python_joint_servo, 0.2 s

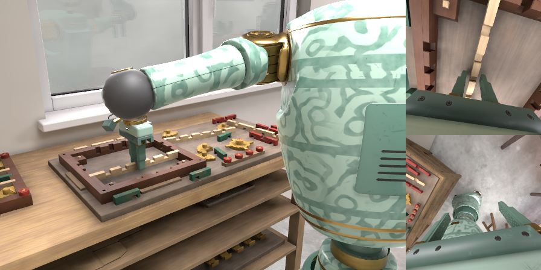R joints 124 46 -77 129 -105 128 -137, 346 -168 303, 0 -1 -100, 0 -100 1, 110. L joints 112 131 -112 122 106 -97 -27, 197 553 43, 0 0 -100, 77 64 0, 30. Torso joints 246. Base. Camera -698 349 438, 94 2 -33, 2 -100 -1
right.servo_j([2.162, 0.795, -1.344, 2.251, -1.832, 2.228, -2.393])
right.gripper.move(0.110)
left.servo_j([1.957, 2.278, -1.961, 2.134, 1.858, -1.701, -0.465])
left.gripper.move(0.030)
torso.move(0.246)
base.move(0.000, 0.000, 0.000)

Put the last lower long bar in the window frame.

right.servo_j([2.164, 0.795, -1.344, 2.251, -1.831, 2.229, -2.394])
left.servo_j([1.952, 2.286, -1.928, 2.148, 1.889, -1.735, -0.450])
